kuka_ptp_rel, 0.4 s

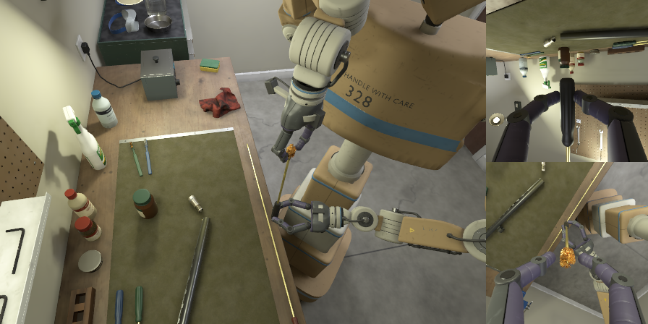R joints 149 4 -128 93 -52 57 13, 371 -119 459, 0 3 -100, -97 24 0, 30, tips 0 -23 146, 0 23 147. L joints 56 14 -120 89 31 -14 -30, 372 -106 165, 41 -88 -25, 91 42 0, 13, tips 0 16 145, 0 -14 146. Torso joints 720. Camera 744 -20 918, -51 -29 -81, -55 83 5

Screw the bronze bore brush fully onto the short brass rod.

R: PTP_REL {A1 -0.01, A2 -0.12, A3 0.08, A4 -0.12, A5 -0.28, A6 0.13, A7 -46.87}
R: GRIP(29.8)
L: PTP_REL {A1 -0.05, A2 -0.03, A3 -0.01, A4 -0.09, A5 0.02, A6 0.05, A7 0.00}
L: GRIP(0.4)
